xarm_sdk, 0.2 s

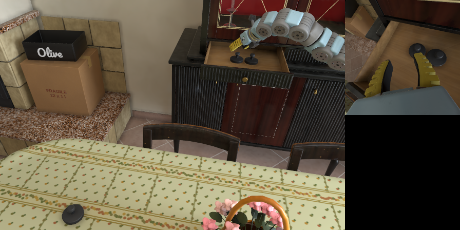R 704 -466 304, 26 -66 -71, -93 -37 -1, 54. Base. Camera 1096 728 810, -5 -79 -61, -100 6 1
arm.set_servo_cartesian([704.0, -466.3, 303.5, -179.4, -45.0, -69.0])
arm.set_gripper_position(503)
base.move(0.0, 0.0, 0.0)

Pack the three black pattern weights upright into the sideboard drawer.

arm.set_servo_cartesian([736.6, -416.0, 310.9, -179.7, -44.4, -62.6])
arm.set_gripper_position(497)
base.move(0.1, 0.0, 0.0)
